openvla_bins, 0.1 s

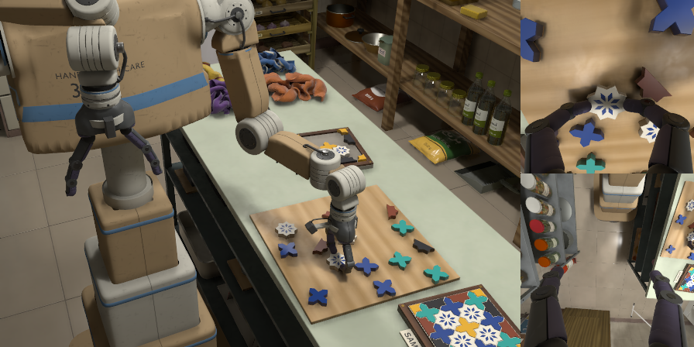R -247 7 1037, 0 82 58, 91 -24 34, 126, tips 0 -74 146, 0 74 147. L 189 214 1475, 0 82 57, -28 -55 79, 42, tips 0 30 130, 0 -29 131. Base. Camera 1843, 0 -82 -58

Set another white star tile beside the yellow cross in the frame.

128 128 128 128 128 128 255 128 128 128 128 128 128 128 127 127 128 128 128 55 128 126 128 128 131 127 128 128 128
